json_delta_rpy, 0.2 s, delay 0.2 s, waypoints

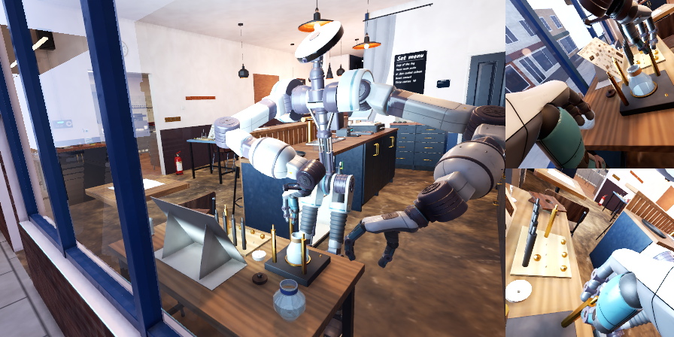R 437 87 880, -2 -4 -100, -54 -84 4, 5, tips 20 44 153, 34 71 155, 8 68 153. L 569 432 892, 13 -23 -96, -47 84 -26, 68, tips 21 -14 153, 34 -102 155, 9 -102 154. Base. Camera 1310 658 1338, -73 -65 -22, -65 76 -6

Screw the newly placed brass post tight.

{"right": {"position": {"x": 0.5, "y": -1.7, "z": -3.6}, "rotation": {"roll": 0.1, "pitch": 0.5, "yaw": -47.3}, "grip": 0.00, "thumb": {"thumb_x": 4.4, "thumb_y": 26.8, "thumb_z": -10.6}, "index": {"index_x": -2.8, "index_y": -16.0, "index_z": -6.0}, "middle": {"middle_x": -0.5, "middle_y": -9.3, "middle_z": -4.6}}, "left": {"position": {"x": -0.1, "y": -0.2, "z": -0.5}, "thumb": {"thumb_x": 0.1, "thumb_y": -0.1, "thumb_z": 0.0}, "index": {"index_x": 0.0, "index_y": -0.2, "index_z": 0.0}}, "base": {"forward": -0.6, "left": 0.5, "turn_left": 0.0}}
